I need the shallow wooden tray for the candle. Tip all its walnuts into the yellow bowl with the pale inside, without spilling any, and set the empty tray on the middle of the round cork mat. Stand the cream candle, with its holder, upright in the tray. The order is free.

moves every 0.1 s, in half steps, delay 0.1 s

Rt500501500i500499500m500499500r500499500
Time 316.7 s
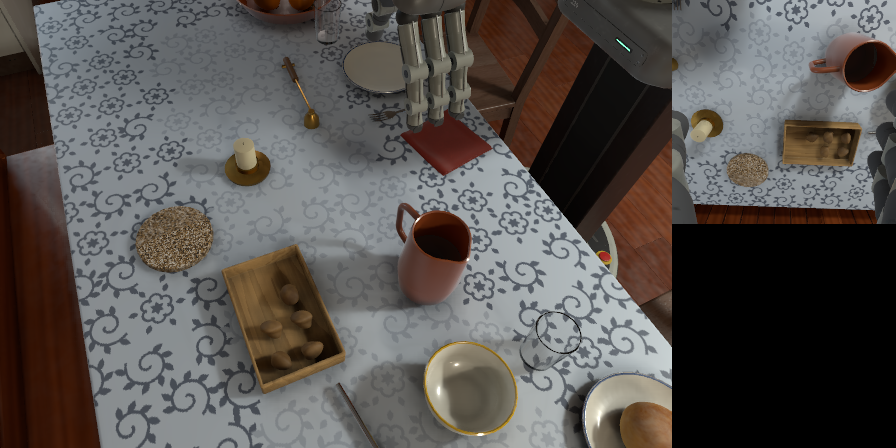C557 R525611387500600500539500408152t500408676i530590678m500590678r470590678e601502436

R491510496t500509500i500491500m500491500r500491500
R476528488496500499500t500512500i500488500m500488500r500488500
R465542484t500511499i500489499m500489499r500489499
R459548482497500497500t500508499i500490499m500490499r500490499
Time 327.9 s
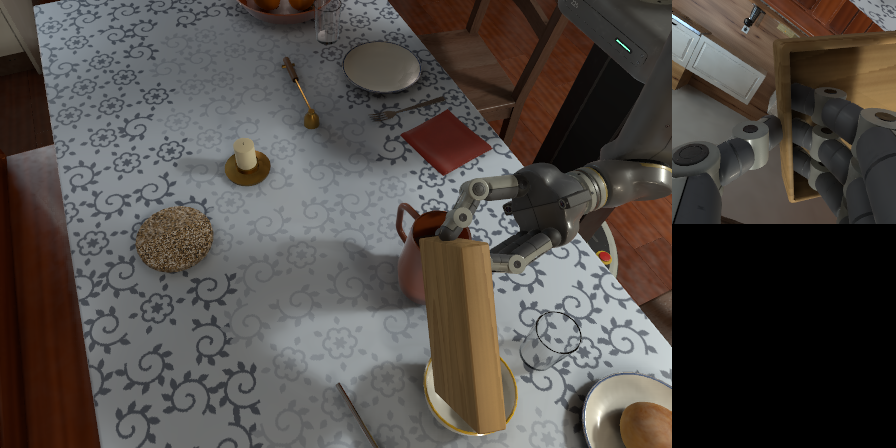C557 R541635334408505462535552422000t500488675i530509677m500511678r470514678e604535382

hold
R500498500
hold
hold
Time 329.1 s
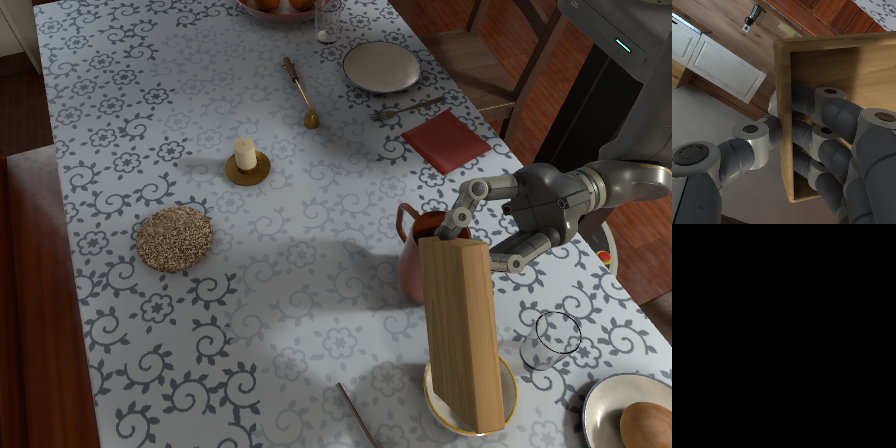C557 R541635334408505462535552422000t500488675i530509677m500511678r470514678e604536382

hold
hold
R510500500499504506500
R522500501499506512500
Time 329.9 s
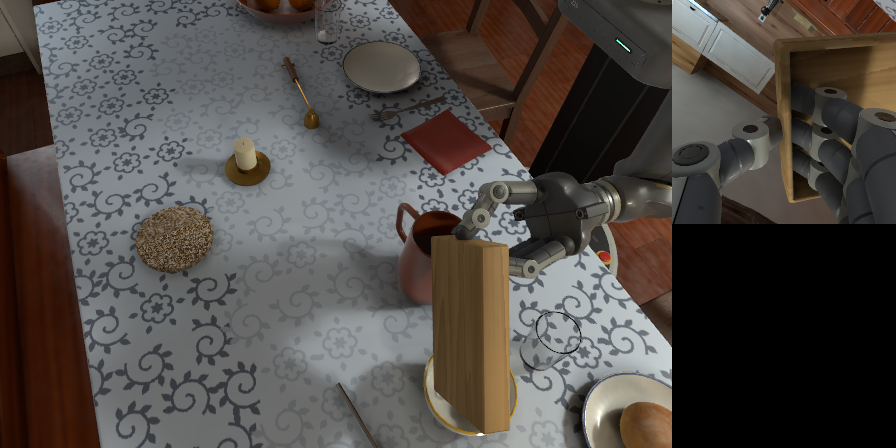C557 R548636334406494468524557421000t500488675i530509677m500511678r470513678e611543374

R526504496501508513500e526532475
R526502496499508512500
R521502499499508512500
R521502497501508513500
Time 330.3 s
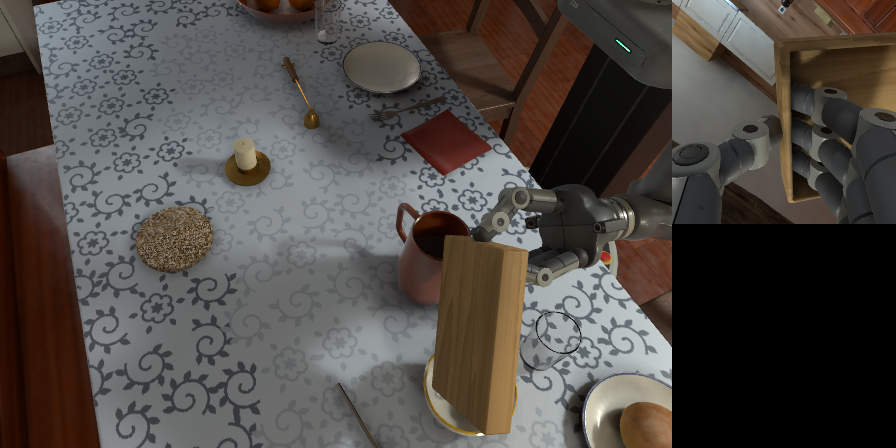C557 R553637333405486473513560421000t500488675i530509677m500511678r470513678e618549369

R521502497501508513500
R523504497501508513500
R522504495501508513500
R522504495501508513500
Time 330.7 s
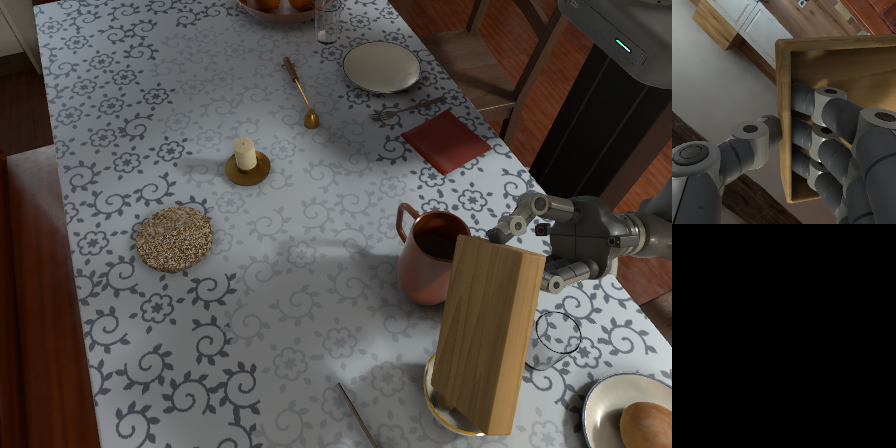C557 R558637332405477478503562422000t500488676i530509677m500511678r470513678e625556365

R522504495502508511500
R522502495502508511500t500520489i500495498r500481490
R522504493501508513500
R525506491501510515500
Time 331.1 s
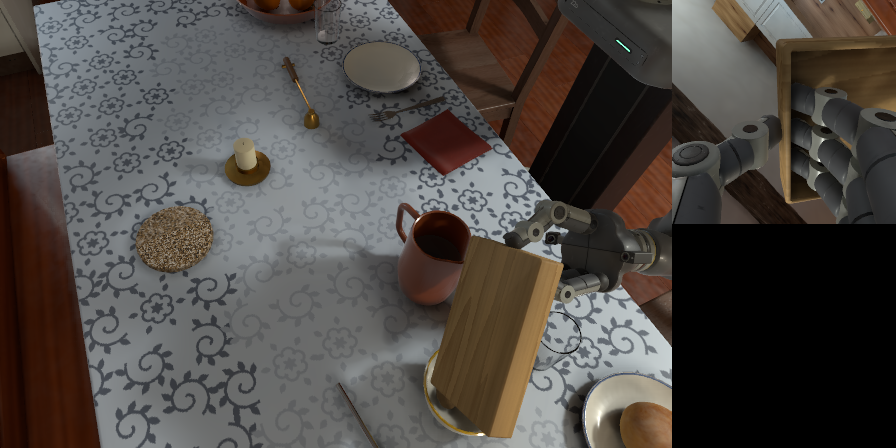C557 R563638331406470484493564424000t500488675i530509677m500511677r470512677e632563362

R525506491503510515500
R522504493501508513500
R511502496500504508500
hold
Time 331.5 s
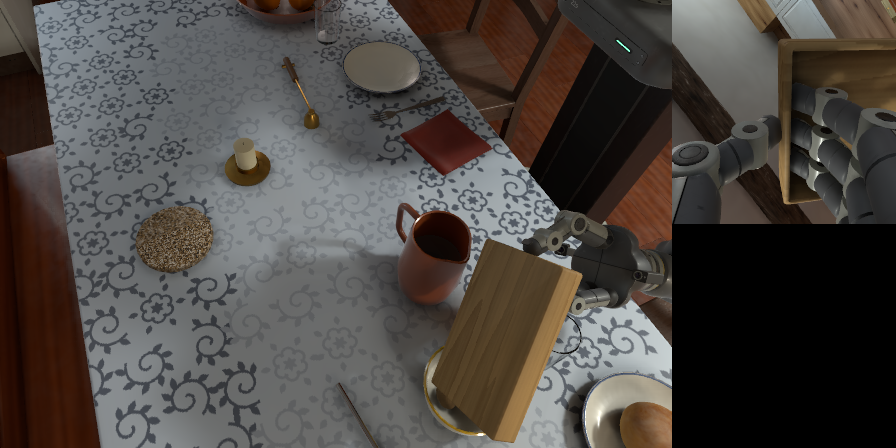C557 R567640329408462489482565426000t500488675i530510677m500511677r470511677e639570360

Ri500494498m500489496r500483492
hold
R500494502
R498472502498502500500
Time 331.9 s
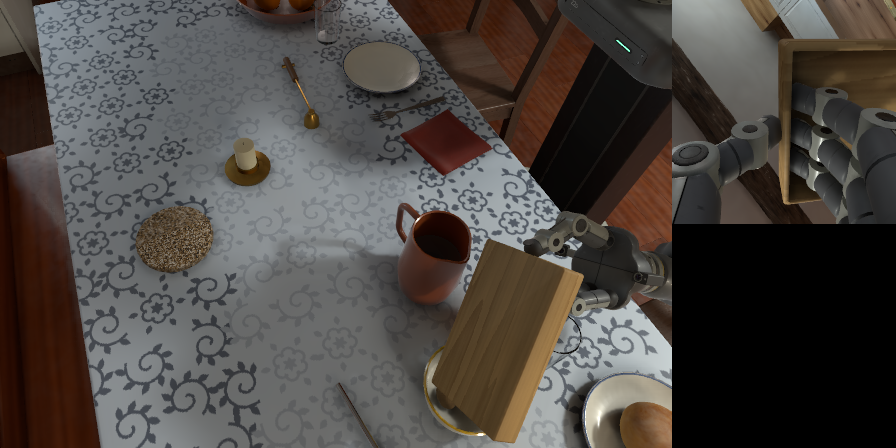C557 R567639330408462488482565426000t500488675i530510678m500511677r470512677e639570360

R491450504499504496500e478446514
R477450511497512487500
R459464517495520476500
R453476518494522472500
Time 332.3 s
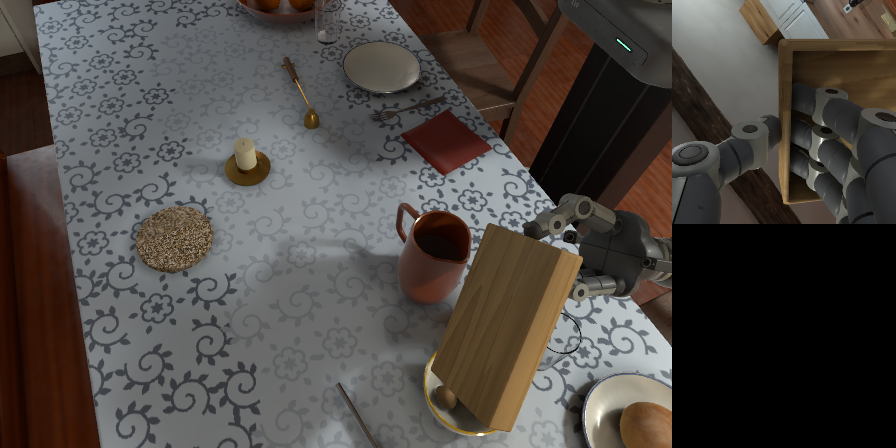C557 R562630332404472497483566427000t500488675i530510678m500511677r470512677e630556364

R452480520492522474500
R452484520490522473500
R452486520488522473500
R450488520488522473500
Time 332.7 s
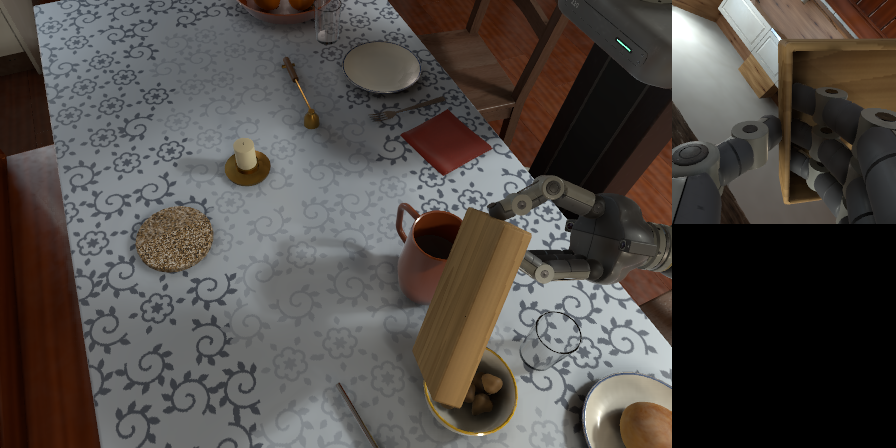C557 R552628337401494515485565425000t500488675i530510678m500511677r470512677e616544372

R450490520487522475500
R450492520485522476500e443472536
R452494520483522476500
R450494521481522475500
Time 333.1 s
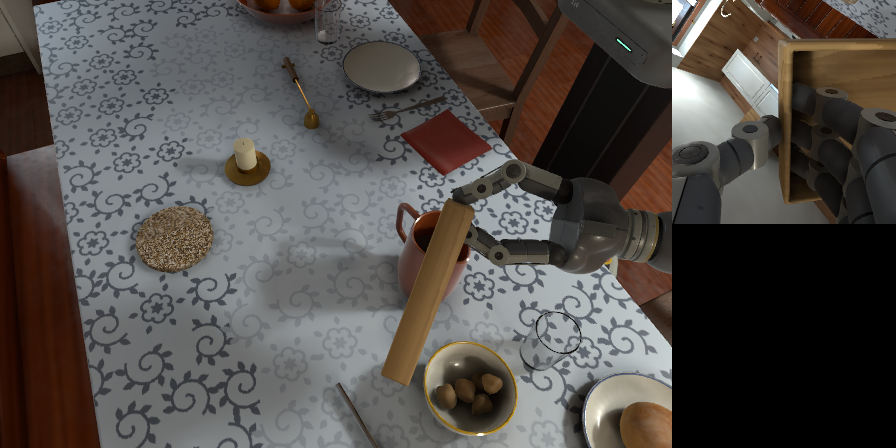C557 R541627341406516531484560422000t500488675i530510678m500511677r470512677e604537380

R450494521481522477500
R450498520480522479500
R450504520480522479500
R450512521478522481500
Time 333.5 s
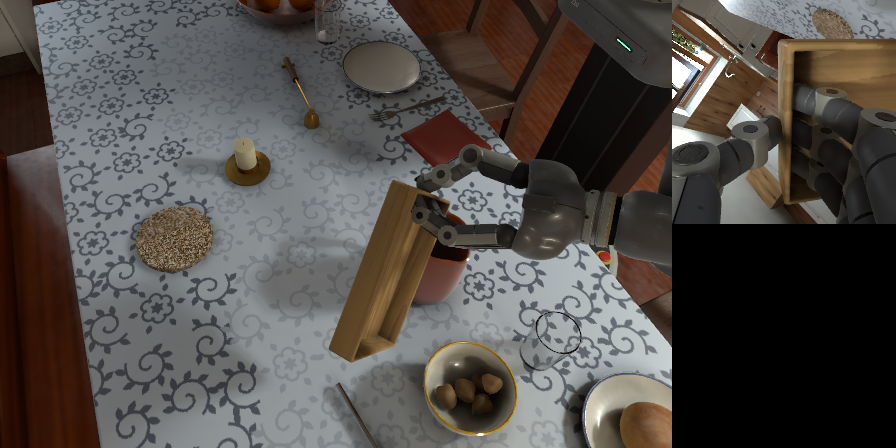C557 R530627346418537543480552417000t500488675i530510678m500511678r470512677e594534388

R450520521475522482500
R452526522475522482500
R450526521475520484500
R450528523473520486500
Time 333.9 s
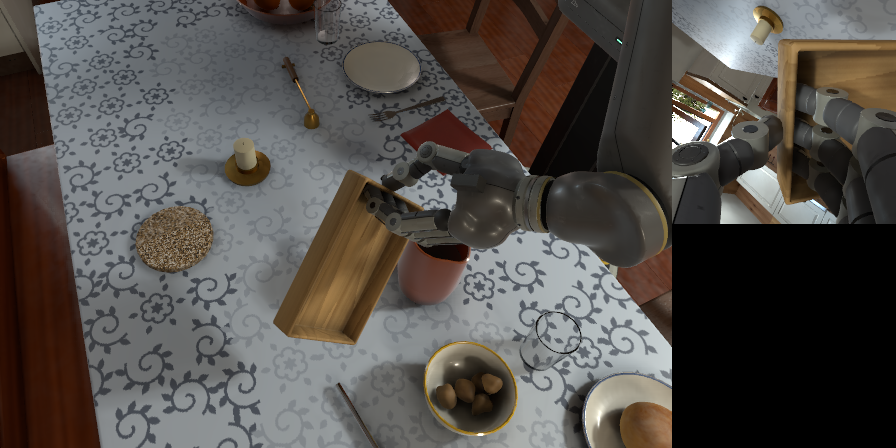C557 R519633351432555548471540413000t500489675i530511678m500511678r470512677e585535394

R450528523473522486500t500520490i500492497r500483493
R450530523472522488500
R450530523472522489500
R452528524471522491500
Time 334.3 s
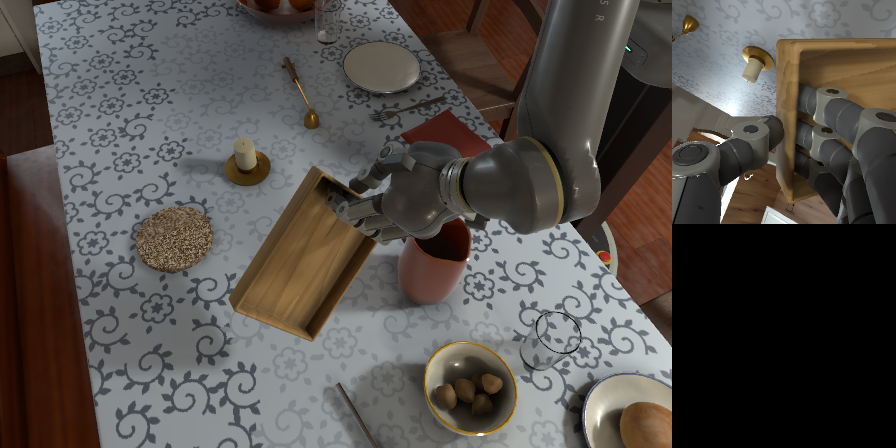C557 R508641356447571546459526412000t500489675i530511678m500512678r470513678e575537401

R452528524469522493500
R452530524469522493500
R450530523470520495500
R452530524470520497500
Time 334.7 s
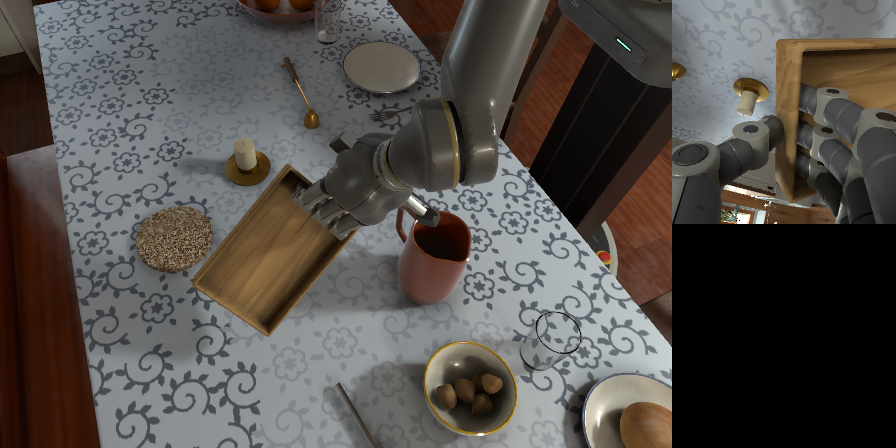C557 R497648361459583537446510417000t500489675i530511679m500512679r470513678e567539409

R452528524469522499500
R451528526469522501500i500490495m500487494
R451532526469522501500
R453532524469522503500
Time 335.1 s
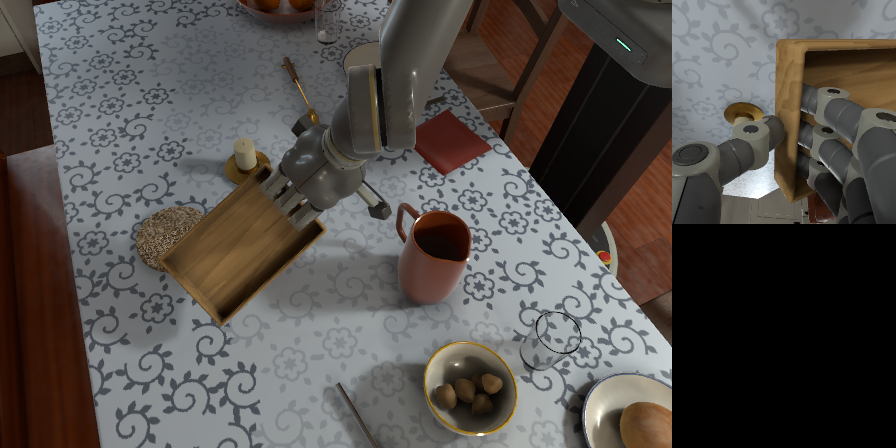C557 R486656366465591524432493427000t500489675i530512679m500512679r470513678e560542418

R453530524468522505500
R453530524470522507500
R453534526470522507500
R453536524469522509500
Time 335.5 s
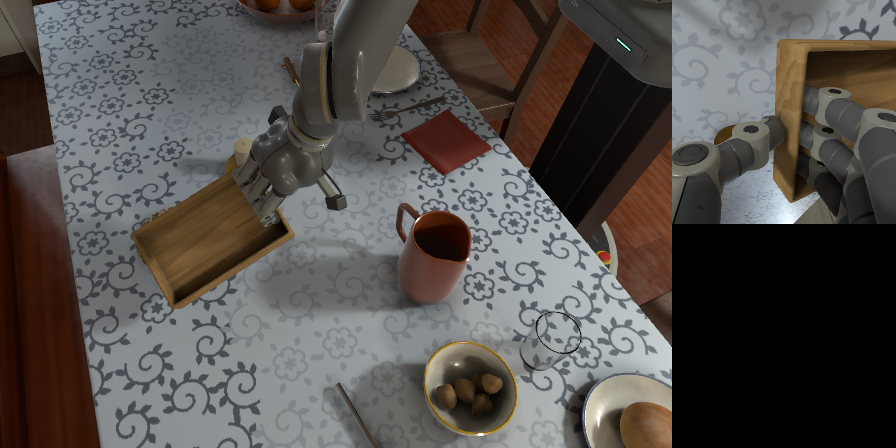C557 R476663371465593509421476444000t500489674i530513679m500513679r470513678e555545427

R453536524471520512500
R455536525472520514500t500518491i500487495m500486494
R455536525472522514500
R458534523474522517500
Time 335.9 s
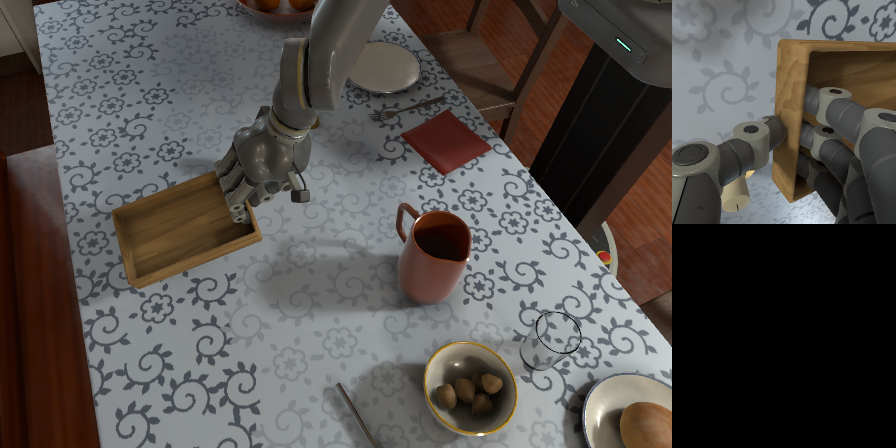C557 R465672376458591496416460465000t500489674i530514679m500513679r470512678e551548431

R460532522476520517500e503508478
R470526516480516514500e505508470
R479518512485512511500e507504469
R488506506e506502475
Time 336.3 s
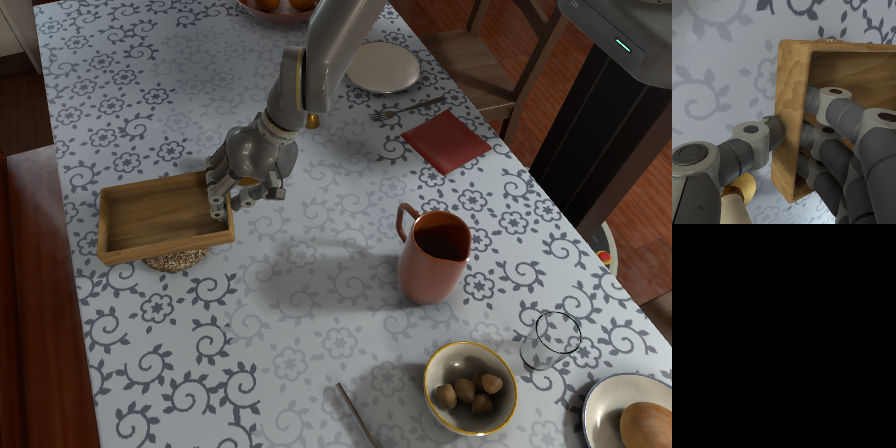C557 R457678380449586489416448483000t500489674i530514679m500513679r470512678e551550428

Ri500485493m500485493r500484492e505498485
hold
hold
R500518498499500504500
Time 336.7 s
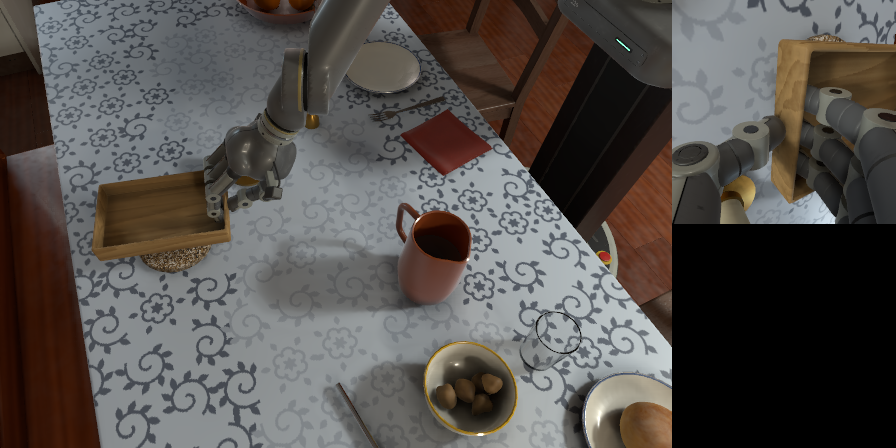C557 R457678380449585489417448483000t500489674i530514679m500513679r470512678e551550427

R503538495497500503500
R506550493
R503550497498500502500e500532463
R500538498e501528467
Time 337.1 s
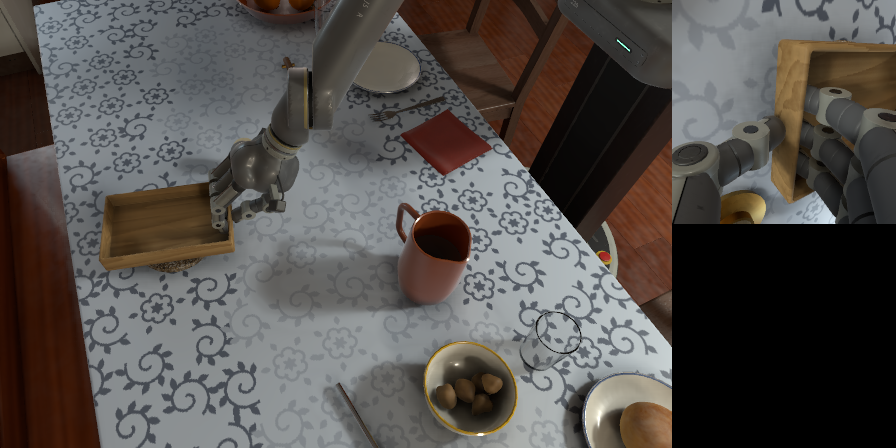C557 R458689379448585488417447484000t500489674i530514679m500513679r470512678e551557421

R498524500e504518472
R498510500e505508479
Rt500513494i500489495m500489495r500488494e505502485
Rt500505499i500496499m500496499r500496499
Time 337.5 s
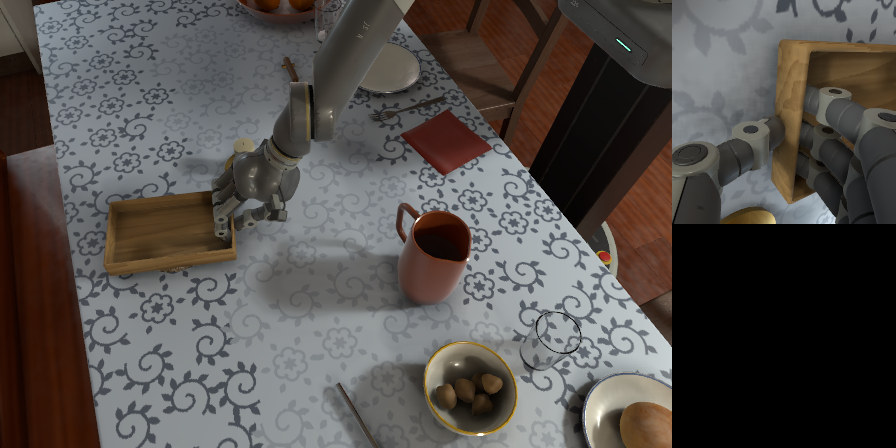C557 R458692379448585487417447484000t500489674i530513679m500513679r470512678e551559419

Rt500499500i500501500m500501500r500501500
Rt500498500i500502500m500502500r500502500
R498500500500500500500t500497499i500503499m500503499r500503499
Rt500497500
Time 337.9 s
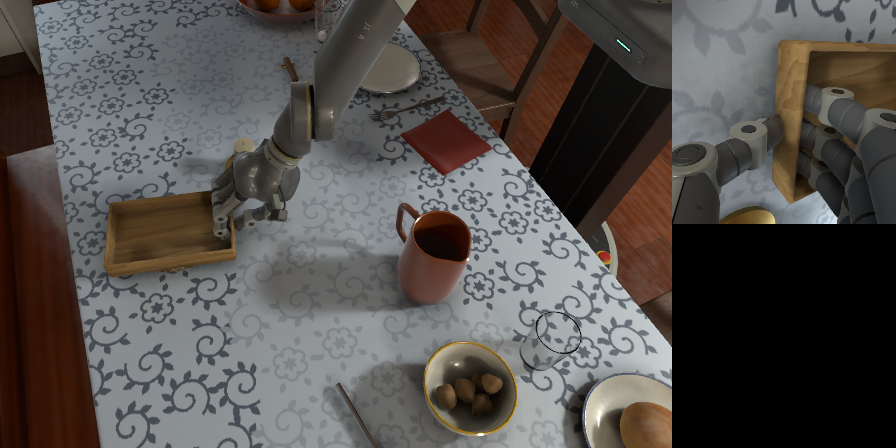C557 R458692379448585487417447484005t500487674i530516679m500515679r470515678e551559419

Rt500497500i500502500m500502500r500502500
Rr500501500
Rt500494500i500505500m500505500r500504500
R500498500t500492501i500506499m500506500r500506500
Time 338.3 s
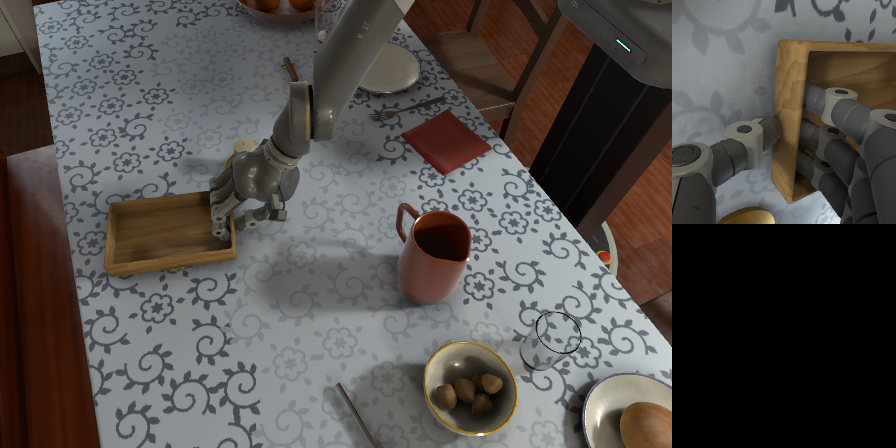C557 R458692379448584487417447484011t500483674i530519679m500518679r470517678e551559419

R502494500
R502492500t500495501i500502499
R500494500
R500498500m500500499
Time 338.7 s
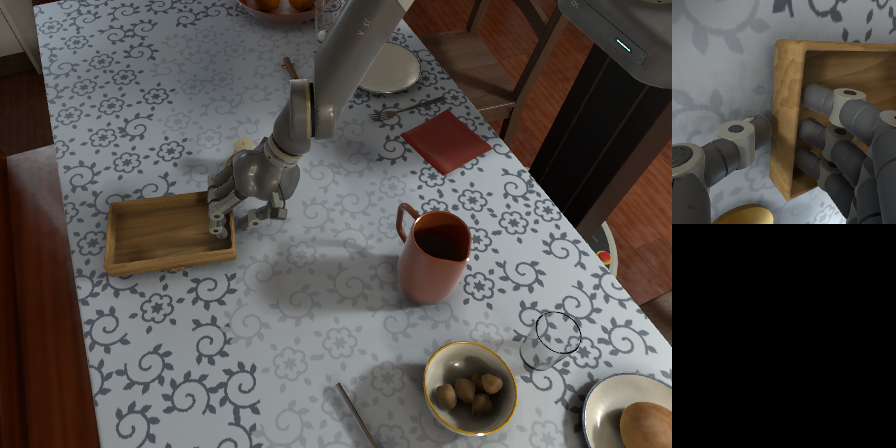C557 R458691379448584487417446484023t500477675i530523678m500523679r470522678e551558419

hold
hold
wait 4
R500476500e505482505
R500450502498502500500
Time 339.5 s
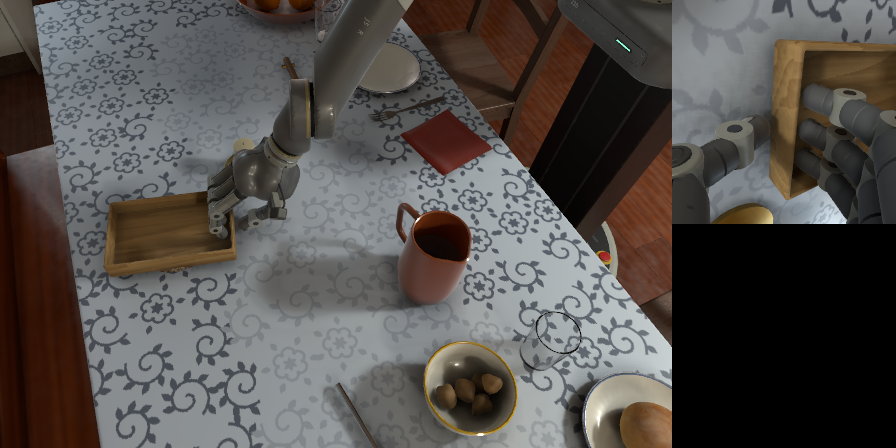C557 R458689379448584487417447484023t500476675i530523678m500522678r470522678e551557420

R502440517493506494500
R504448536489510487500t500495500i500504500m500505500r500505500
R501460549484514482500t500486500i500513500m500513500r500513500
R504474556478516479500t500482500i500517500m500517500r500518500
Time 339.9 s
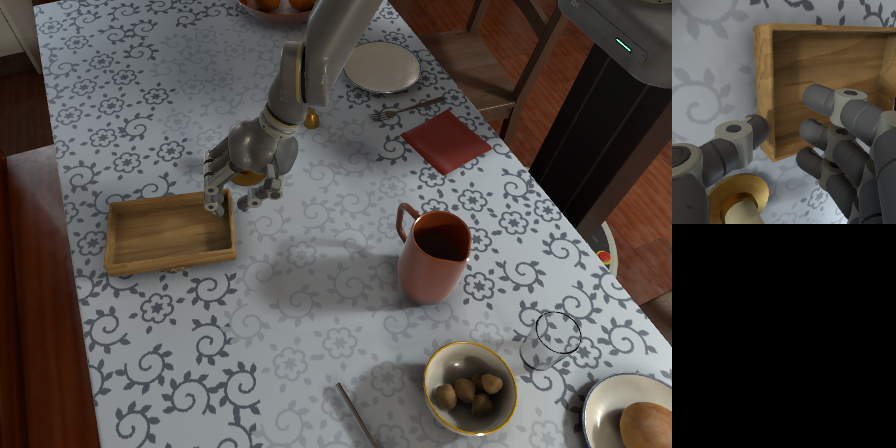C557 R458678385454587484412452495032t500472676i530527678m500527678r470527678e549549438

R505482561476516478500
R504484562474516478500
R505482561474518480500
R505484561471518481500e503522612
